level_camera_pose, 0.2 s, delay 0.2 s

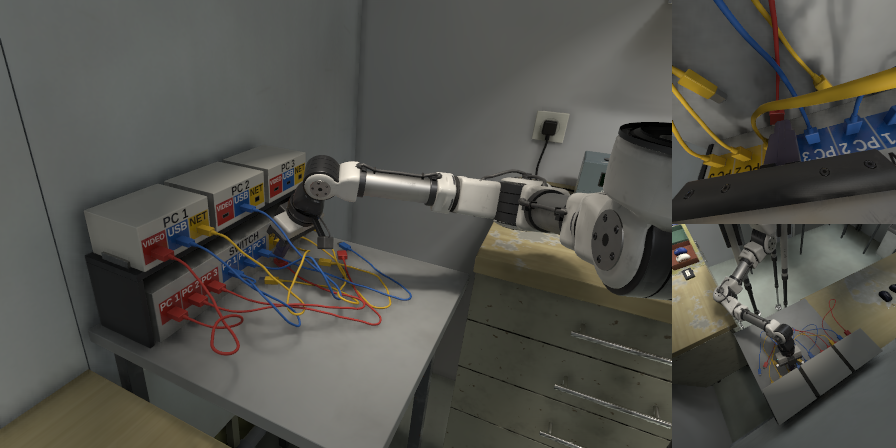R -107 465 840, -40 87 29, -59 0 -81, 0. Base. Camera 502, 1 43 90, 100 -3 0
R473616460460587529441500419000 B500500500

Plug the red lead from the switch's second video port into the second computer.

R474619458460587529441500419000
